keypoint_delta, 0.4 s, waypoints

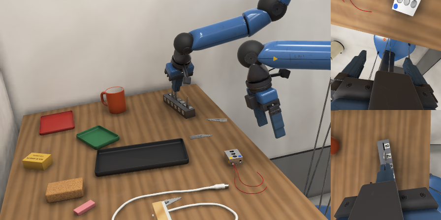R -17 540 1448, -21 87 46, 91 0 40, 1. L 246 533 1030, 22 98 -5, -24 10 97, 94. Base. Camera 628, -4 40 92, 99 11 0

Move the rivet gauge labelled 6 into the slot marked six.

R499510500506501502497500498 L501500500498500500498500500 B501500500
